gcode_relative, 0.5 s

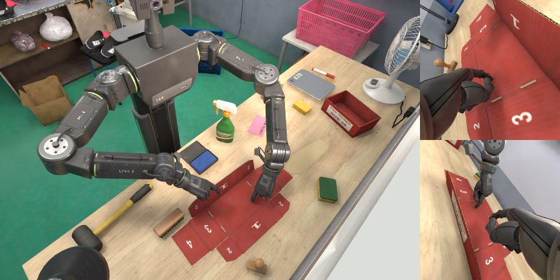R 522 -151 102, 11 8 -99, 76 63 14, 0, tips 28 65 80, 24 92 102, 5 34 54, -8 32 50, -18 31 46. L 628 52 22, 8 22 -97, -27 95 19, 0, tips 27 -66 79, 28 -87 103, 4 -34 54, -8 -32 50, -18 -32 46. Base. Camera 838 -387 919, -47 39 -79, 63 77 0

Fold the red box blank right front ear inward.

T1 G91 G1 X-10.4 Y-49.0 Z-1.0 A0.1 B0.0 C5.6 S0.3
T2 G91 G1 X-51.7 Y7.1 Z5.7 A3.2 B-10.6 C-5.7 S0.0
T2 M100 (index) -4.9 -8.1 -2.1
